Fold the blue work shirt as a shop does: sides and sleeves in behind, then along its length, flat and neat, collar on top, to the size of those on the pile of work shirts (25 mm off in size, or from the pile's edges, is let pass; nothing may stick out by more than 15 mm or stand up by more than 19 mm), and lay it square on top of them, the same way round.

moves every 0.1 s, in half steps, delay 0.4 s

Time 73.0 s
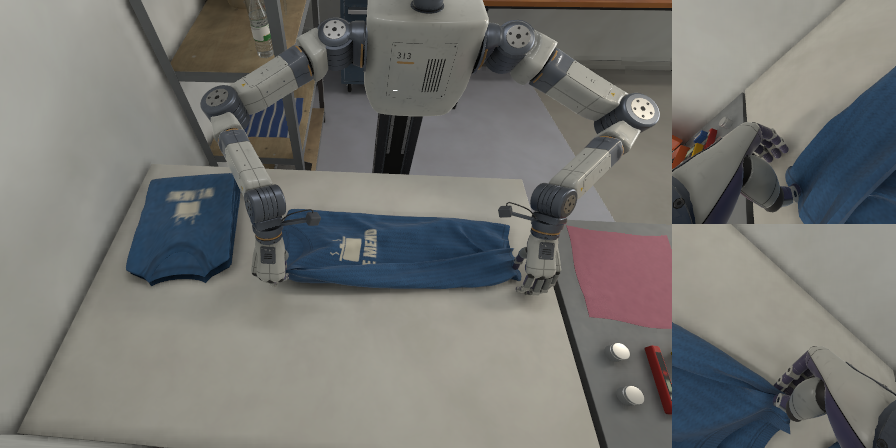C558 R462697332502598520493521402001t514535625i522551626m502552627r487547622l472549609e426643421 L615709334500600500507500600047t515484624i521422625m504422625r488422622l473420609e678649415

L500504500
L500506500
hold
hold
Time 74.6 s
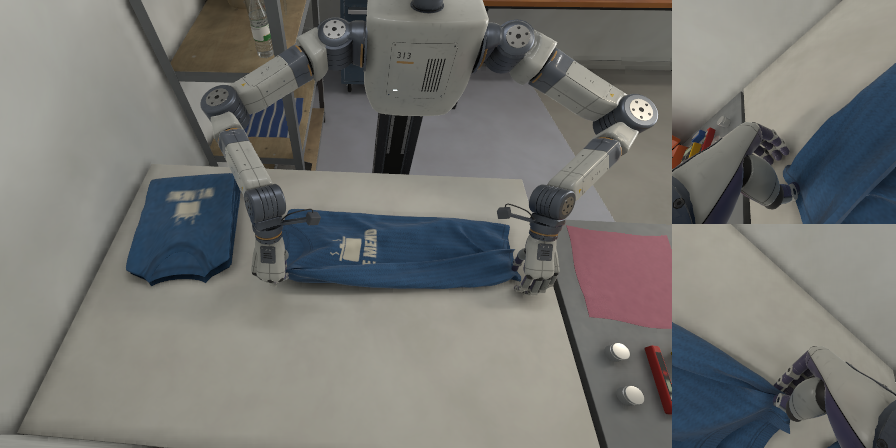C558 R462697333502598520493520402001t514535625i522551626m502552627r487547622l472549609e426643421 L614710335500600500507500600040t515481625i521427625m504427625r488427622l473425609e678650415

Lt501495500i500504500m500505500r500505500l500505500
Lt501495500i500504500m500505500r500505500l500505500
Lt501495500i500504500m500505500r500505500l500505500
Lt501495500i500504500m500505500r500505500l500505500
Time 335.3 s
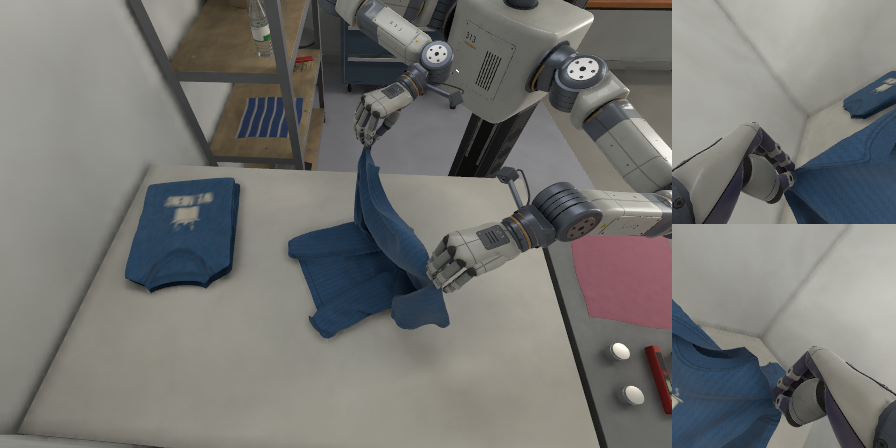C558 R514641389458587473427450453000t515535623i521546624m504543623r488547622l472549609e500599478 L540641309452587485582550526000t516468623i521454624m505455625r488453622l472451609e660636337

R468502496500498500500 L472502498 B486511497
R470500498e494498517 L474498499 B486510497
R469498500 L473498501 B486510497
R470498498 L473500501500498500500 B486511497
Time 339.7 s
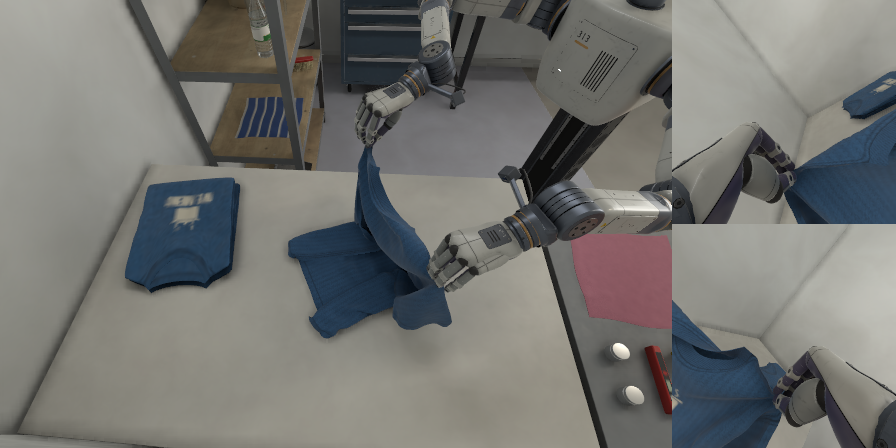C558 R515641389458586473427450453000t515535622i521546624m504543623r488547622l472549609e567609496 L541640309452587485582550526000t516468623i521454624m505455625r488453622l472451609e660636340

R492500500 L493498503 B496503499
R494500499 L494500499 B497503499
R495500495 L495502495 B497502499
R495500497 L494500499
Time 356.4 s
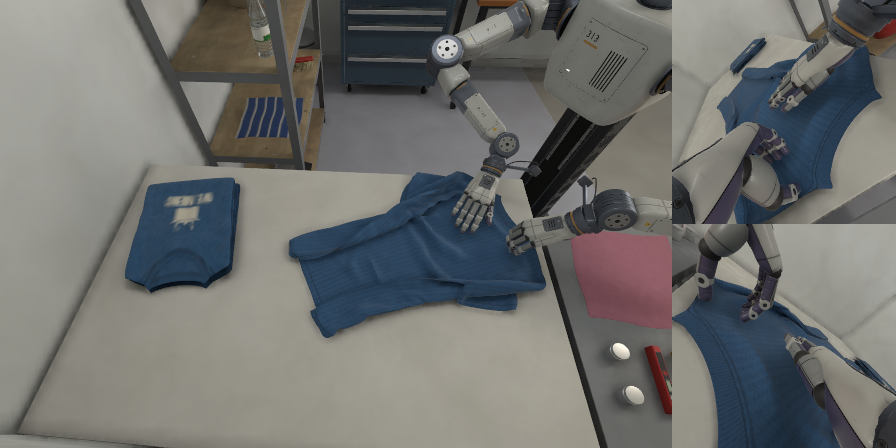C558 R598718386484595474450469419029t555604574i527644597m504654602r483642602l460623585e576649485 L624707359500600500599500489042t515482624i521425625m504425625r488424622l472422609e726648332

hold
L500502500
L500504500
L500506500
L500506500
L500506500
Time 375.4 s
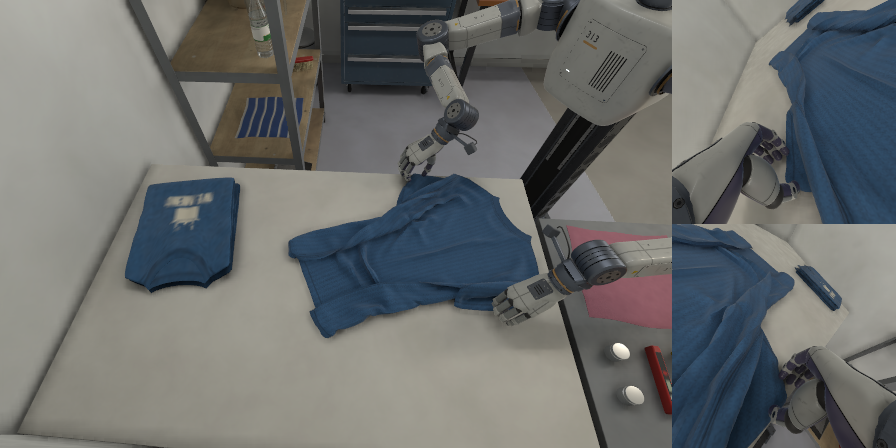C558 R558708422500600500405500469039t515520624i521574625m504574625r488575621l473577609e573652512 L603709316500600500595500531039t515480625i521426625m504426626r488425622l473423610e708655332

hold
R500502500 L500502500
R500504500 L500504500
R500506500 L500506500
R500506500 L500508500
R500508500 L500508500
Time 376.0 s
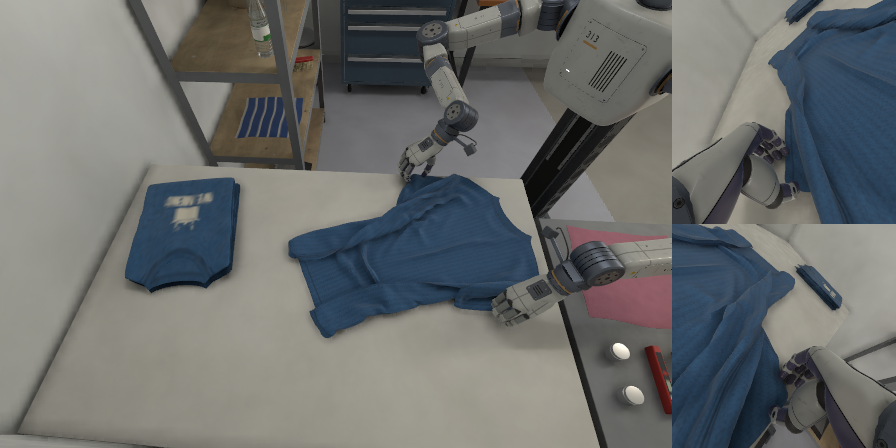C558 R559709422500600500405500469039t515520624i521574625m504574625r488575621l473577609e573653512 L603709316500600500595500531039t515480625i521426625m504426626r488425622l473423610e708656332

R500508500 L500506500
R500508500 L500508500
Rt500499500
L500508500
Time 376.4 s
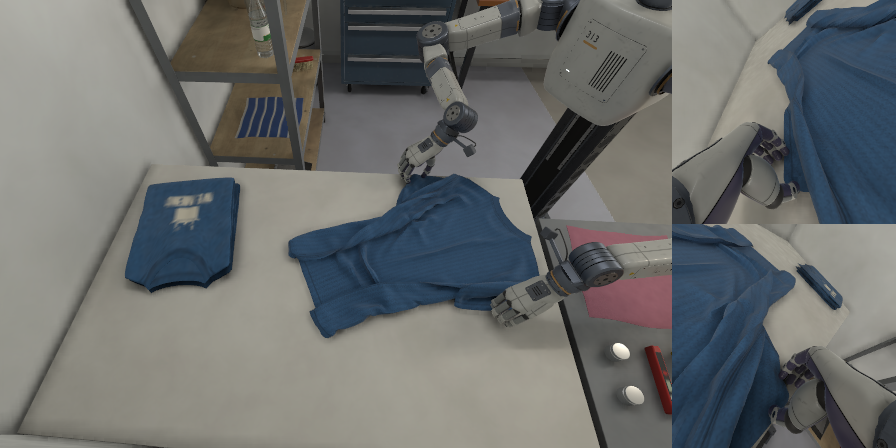C558 R559710422500600500405500469039t515520624i521574625m504574625r488575621l473577609e573653512 L602710316500600500595500531039t515480625i521426625m504426626r488425622l473423610e708656332

hold
R500508500 L500510500
hold
Li501499501
Rt501498501
Lt500499499i501498500
hold
Rt501503500i500496500m500496500r500496500l500496500 Lt500494500i500505500m500505500r500505500l500502500
Rt500505500 Lt500496501i500504501l500503500
Ri500496500m500496500r500496500l500496500 Li500504500m500506499r500506500
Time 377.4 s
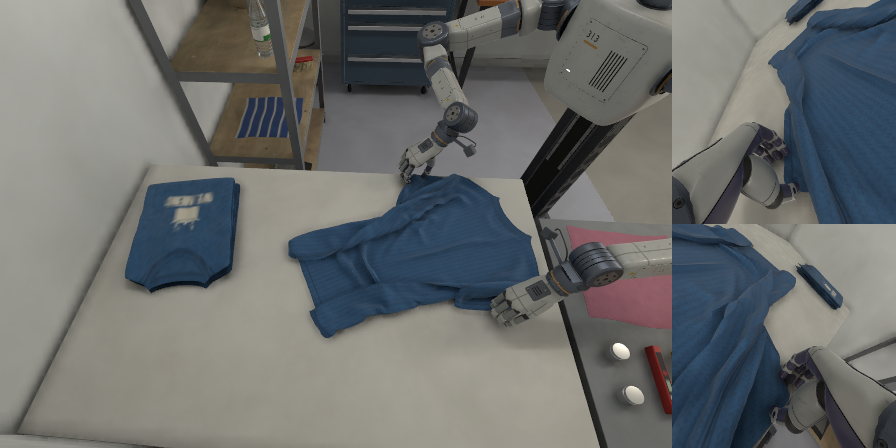C558 R559710422500600500405500469038t515520624i521574625m504574625r488575621l473577609e574653512 L602710316499600500595501531039t515480624i521427625m504426626r488425622l473423610e708656332

Rt500505500i500496500m500496500r500496500l500495500 Lt500496500i500506500m500506500r500506500l500503500
Rt501505500i500496500m500496500r500496500 Lt500494500i500506500m500505500r500506500l500503500
Rt501505500i500496500m500496500r500496500l500495500 Li500506500m500505500r500506500l500503500
Rt501505499i500496500m500496500r500496500l500495500 Lt500495500i500506500m500505500r500506500l500504500
Rt500506499i500496500m500496500r500496500l500495500 Lt500495500i500506500m500505500r500506500l500505500
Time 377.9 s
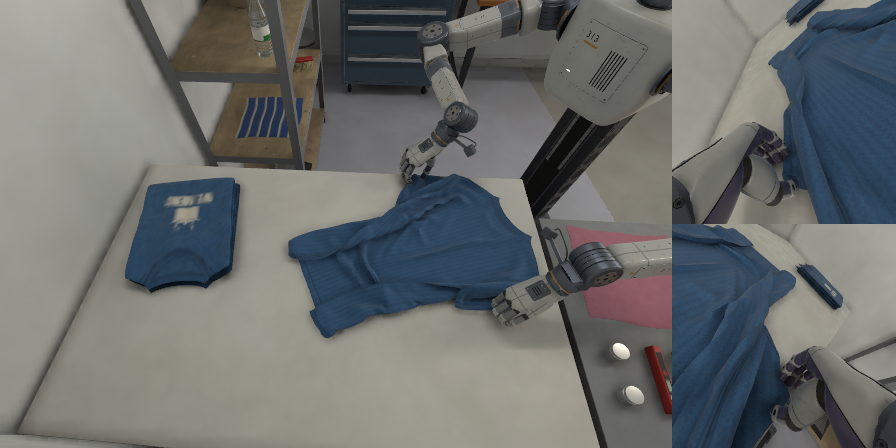C558 R559710422501600500405500469031t514523625i521570625m504569625r488571621l472572609e574653512 L602710316499600500595501531030t515476625i521430626m504432625r488432622l473426610e708656332

Rt500505500i500496500m500496500r500496500l500494500 Lt500494500i500506500m500505500r500506500l500505500
Ri500496500m500496500r500496500l500494500 L502510498t500494500i500506500m500505500r500506500l500506499
Rt500503500i500496500m500496500r500496500l500494500 Lt500494500i500506500m500505500r500506500l500506499
Rt500505500i500495500m500496500r500496500l500494500 Lt500494500i500506500m500505500r500506500l500506500
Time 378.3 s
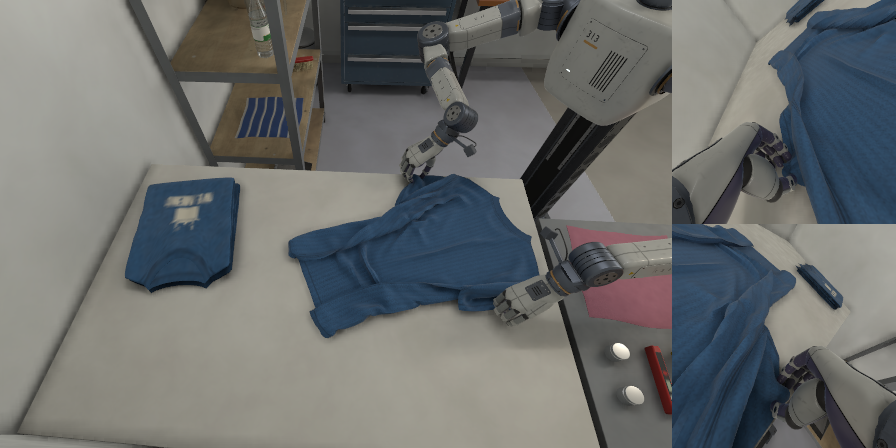C558 R559710422501600500405500469022t515527624i521565625m504564625r488565621l472566609e574653512 L602710316499600500595501531017t515470625i521437626m504439625r488440622l472430610e707656332

Ri500495500m500496500r500496500l500494500 Lt500494500i500507500m500505500r500506499l500504500
R498508500t501505500i500495500m500496500r500496500l501494500 Lt500492500i500507499m500506500r500505499l500505500
Rt501506500i500495500m500495500r500495500l501494500 Lt500491499i500503499m500506499l500505500
Rt501506500i500494500m500495500r500495500 L500510500t501482493i499511496m501506497l500509500
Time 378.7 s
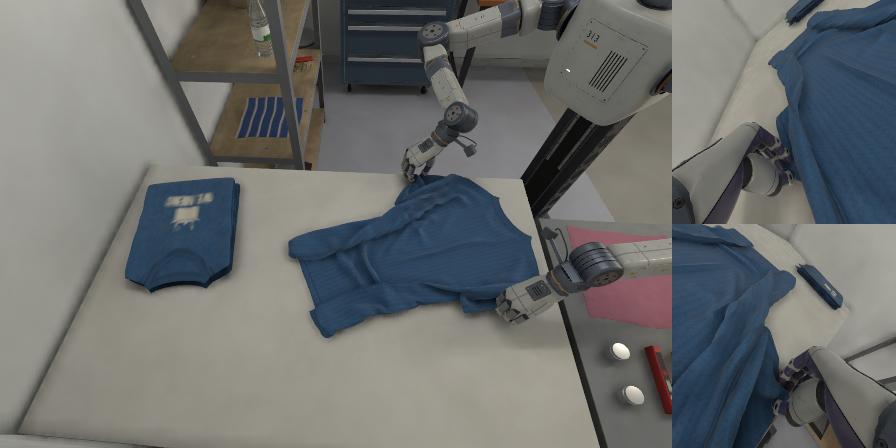C558 R559710422500600500405500469014t515530624i521560625m504559625r488560621l472558609e574653512 L602710316499600500595501531004t515464625i521444626m504445626r487447622l472438609e708656332

Rt500502499i500494499m500495500r500495500 Lt503464485i497521491m501512494
Ri500492498m500494500r500495500 Lt506451474i496527486m501516492l501505500
R498508502m500494499r500495500 Li496526487
Rt502518495i499492497m500496497r500496500
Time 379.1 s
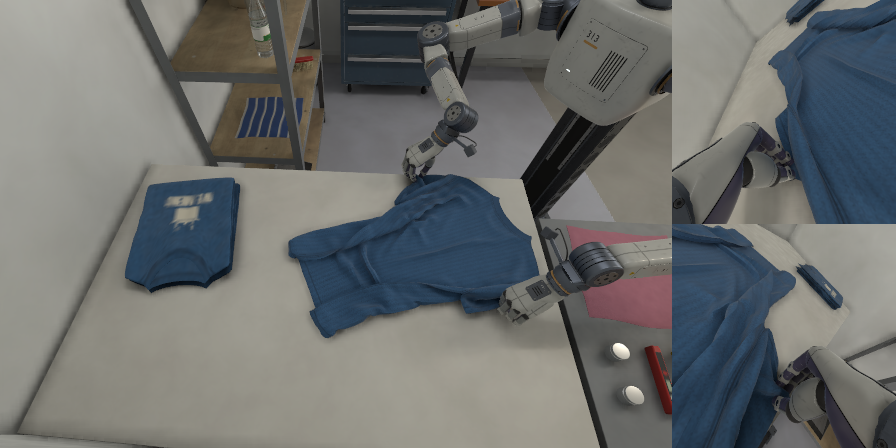C558 R559710422500600500405500469006t515534625i521555626m504554625r488555621l472551610e574653512 L602710316499600500595501531000t515462627i522447626m504448627r487453621l472445609e707656332

Rt504533487i498485493m501494495
R500508500t506544477i497479488m501490493
Rt506542478
R498508500
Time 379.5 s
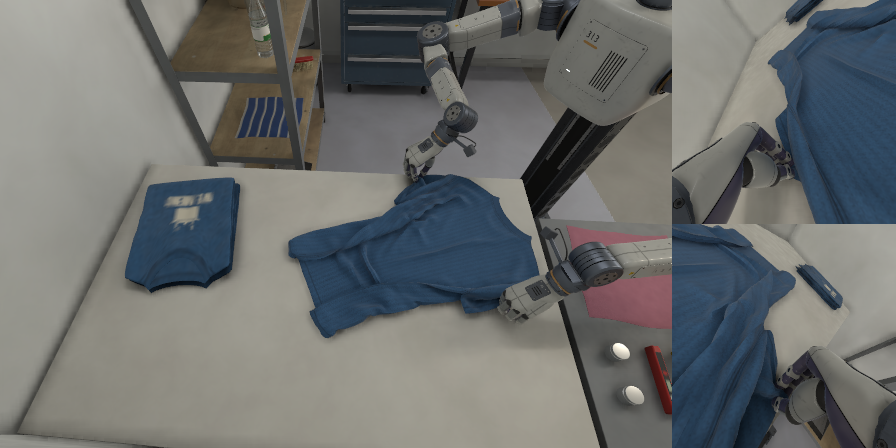C558 R559710422500600500405500469003t515532625i522550626m504550626r488548622l473549610e573653512 L602710316500600500595500531000t515461626i522448626m506449627r487453621l473451609e707656332

Rt506541478i497476488
R498510500t506541478i497475488m504488494
hold
R498508500
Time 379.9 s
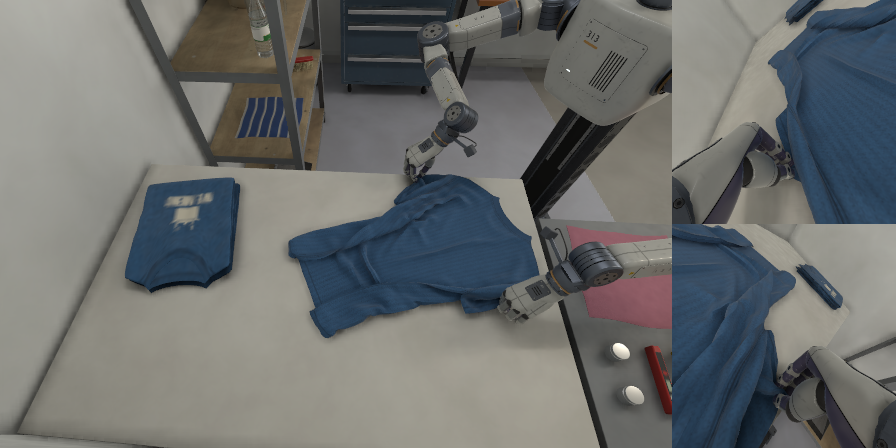C558 R559710422500600500405500469001t515536624i521553626m501552625r488547622l473549610e574654512 L602710316500600500595500531000t515461626i522448626m506449627r487453621l473451609e707656332

hold
hold
hold
hold
hold
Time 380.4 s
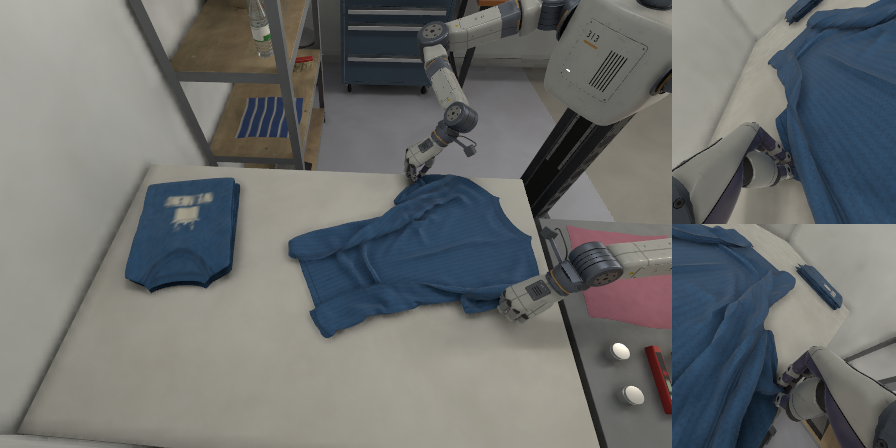C558 R559710422500600500405500469001t515536624i522552626m506553626r488547622l473549610e574654512 L602710316500600500595500531000t515461626i522448626m506449627r487453621l473451609e707656332

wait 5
R498504502500498500500 L503504496
R497496504 L503498495
R496488507 L502490492
R498480510 L502480490
R501474515 L507474487
R500470520 L508472483
R499470526 L508470479
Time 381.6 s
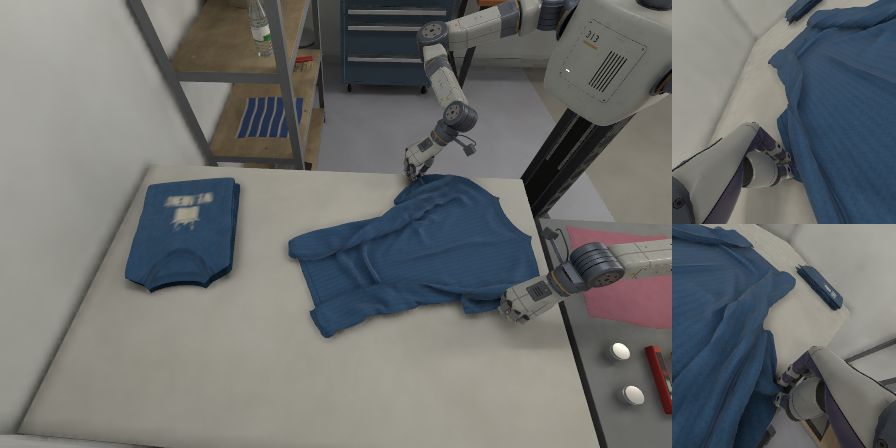C558 R558709422500600500405500469001t516536624i522553626m506553626r488547622l473549610e573653514 L603709315500600500595500531000t515460626i522448626m506449627r487453621l473451609e708656332

R500470533 L512468472
R503472537 L515470466
R502474541 L515472466
R501476543e502478541 L515476464
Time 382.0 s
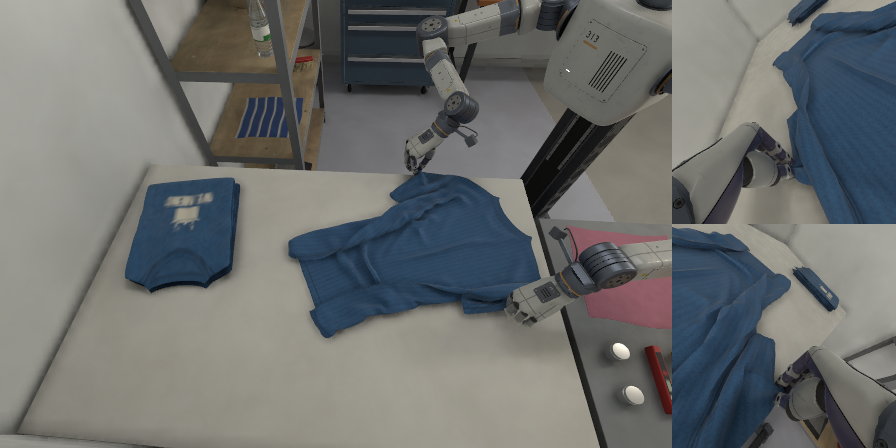C558 R558704426500600500405500469001t516536624i522553626m506553626r488547622l473549610e573651516 L604704312500600500595500531000t515460626i522448626m506449627r487453621l473451609e708654332

R502482541 L515482464
R503488535 L515488468
R502492529 L511492476
R501496525 L508494481
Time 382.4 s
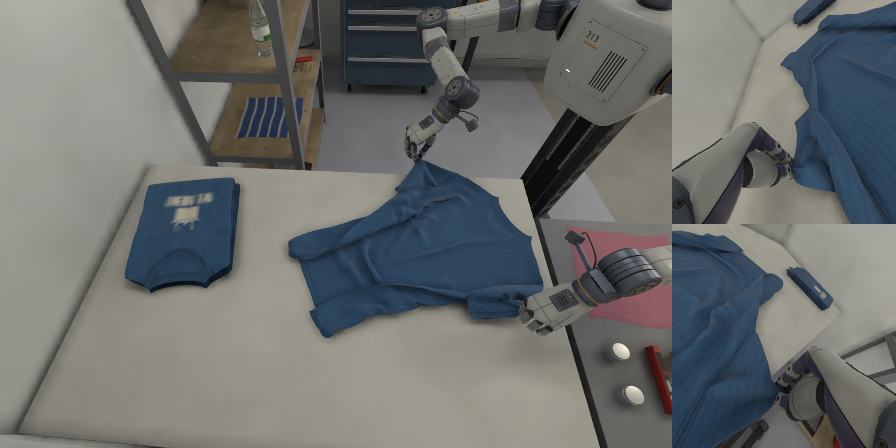C558 R559698434500600500405500469001t516536624i522553626m506553626r488547622l473549610e573648524 L607698306500600500595500531000t515460626i522448626m506449627r487453621l473451609e710651331

R502498521 L507496485
L504498491
R499500504
R500500500
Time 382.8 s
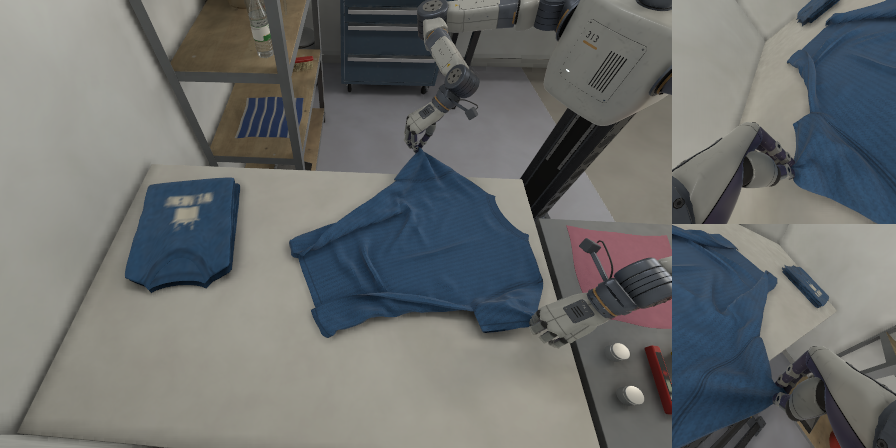C558 R559695442500600500405500469001t516536624i522553626m506553626r488547622l473549610e574645534 L610695299500600500595500531000t515460626i522448626m506449627r487453621l473451609e711649330

hold
hold
hold
hold
hold
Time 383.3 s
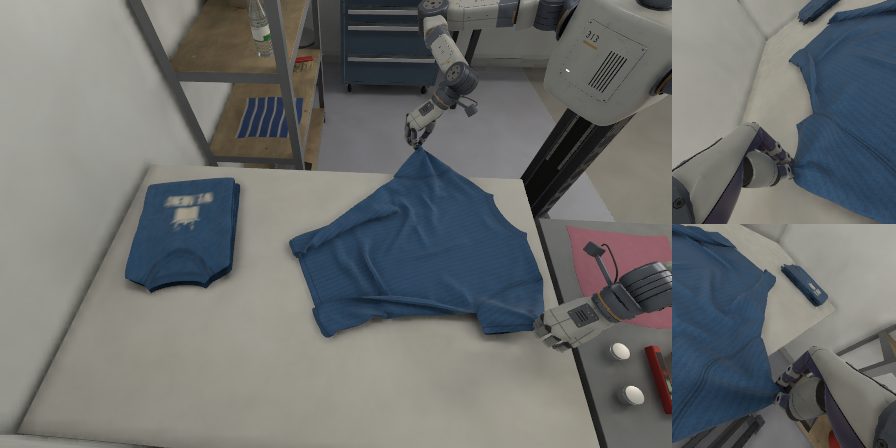C558 R559695443500600500405500469001t516536624i522553626m506553626r488547622l473549610e575645535 L610695297500600500595500531000t515460626i522448626m506449627r487453621l473451609e711649330

L500500502
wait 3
R502502502 L503502496
R505502507 L506504493
R508504512 L508506491
R509506514 L510506490
R513508517 L513508484
